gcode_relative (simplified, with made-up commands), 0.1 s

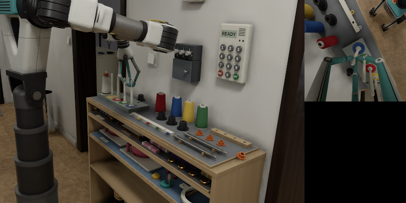R 550 10 146, 22 -3 -97, -28 95 -10, 4, tips 0 -11 198, 5 3 196, -8 4 198. Base. Camera -458 -1007 477, 73 63 -28, 66 -75 3

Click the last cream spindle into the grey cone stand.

G91 G1 X-0.7 Y-0.1 Z0.7 A0.0 B0.0 C0.0 S36.8
